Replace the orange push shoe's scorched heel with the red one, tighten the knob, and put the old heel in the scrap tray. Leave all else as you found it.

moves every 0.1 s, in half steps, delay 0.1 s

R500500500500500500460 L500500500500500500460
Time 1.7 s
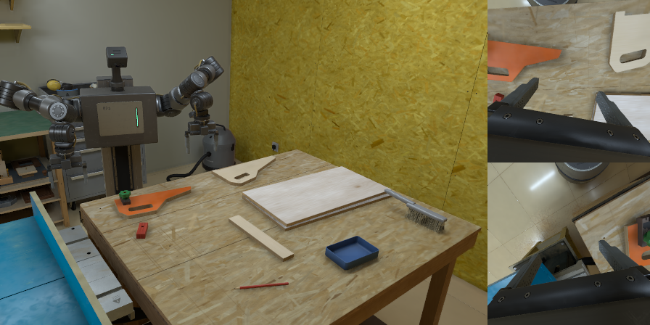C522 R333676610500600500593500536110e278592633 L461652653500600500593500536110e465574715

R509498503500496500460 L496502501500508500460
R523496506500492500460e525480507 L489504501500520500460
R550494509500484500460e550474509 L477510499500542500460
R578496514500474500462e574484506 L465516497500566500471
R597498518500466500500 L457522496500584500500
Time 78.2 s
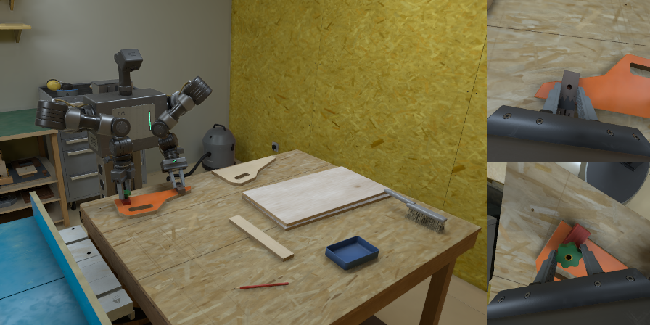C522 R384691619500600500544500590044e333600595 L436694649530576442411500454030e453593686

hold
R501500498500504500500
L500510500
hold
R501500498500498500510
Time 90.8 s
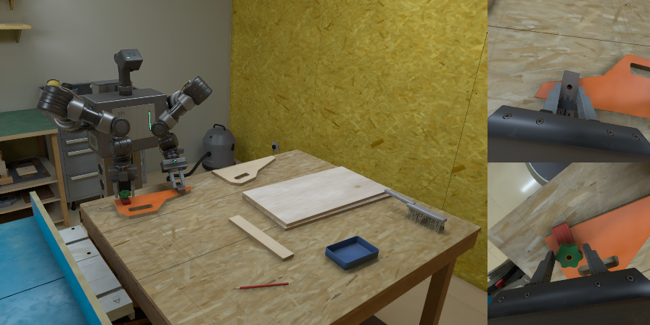C522 R384692619500600500593500537054e336589600 L436694649530576442411500454030e453593686

R501500498500474500500 L502512501
R503502503500472500500e516468522
R501502503500474500500e541420560
R501498498499484502500e536428557
L502510501
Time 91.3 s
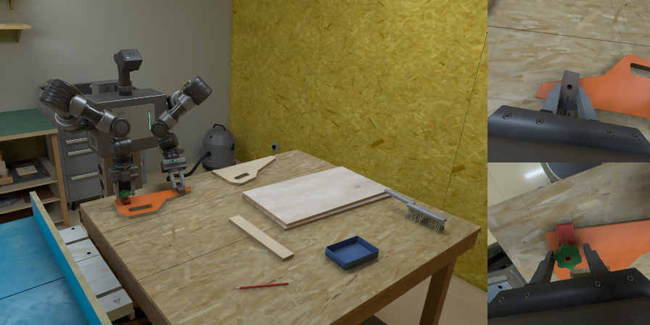C522 R385692620500600500582500557054e340581606 L436694649530576442411500454030e454593686

hold
hold
hold
hold
R501502498500500500483
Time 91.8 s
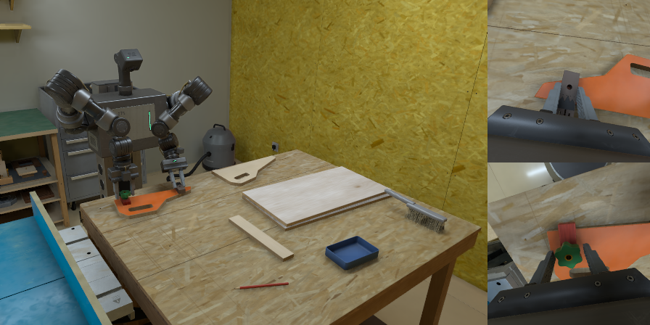C522 R384691619500600500581500558054e341577609 L436694649530576442411500454030e453593686

R501502498 L500512500
hold
hold
L500510500
hold
R503500499500508500495
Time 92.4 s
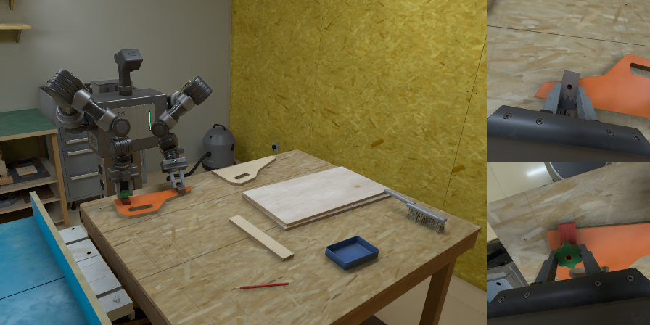C522 R384692619500600500581500558042e341577609 L436694649530576442411500454030e454593686

R503500499500522500500e491512489
R502500501500550500500e479534469
R502500501501582498500e469560454
R503500499501604498500e472560457
R503500499501612498500
